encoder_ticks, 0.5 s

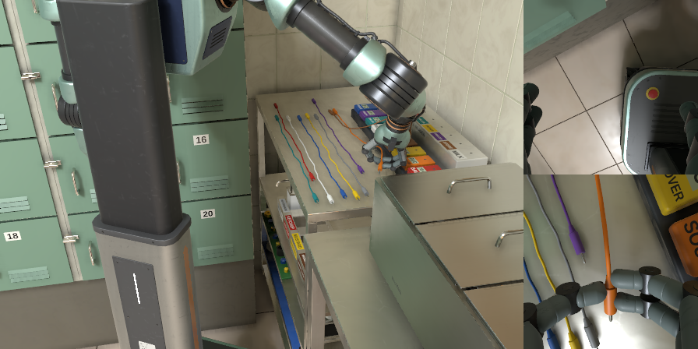R joints -25 57 94 72 -52 77, 375 -457 930, 27 24 -93, 17 -96 -20, 4, tips 0 -12 129, 12 8 130, -12 10 131. L joints -6 2 32 -1 -18 91, 216 263 608, 15 3 -99, 0 -100 -3, 126, tips 0 75 145, 12 -74 147, -12 -74 147. Torso joints 907. Base. Camera -957 -616 1641, 81 31 -49, 34 -94 -3
1767,2696,3121,2862,1460,2926,4,0,-12,129,12,8,130,-12,10,131,1980,2068,2416,2042,1847,3078,126,0,75,145,12,-74,147,-12,-74,147,907,0,0,2048

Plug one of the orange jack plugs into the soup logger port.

1533,2827,3202,3079,1986,2973,0,0,-4,124,12,2,127,-12,2,127,1980,2068,2416,2041,1847,3079,126,0,75,145,12,-74,147,-12,-74,147,907,0,0,2048
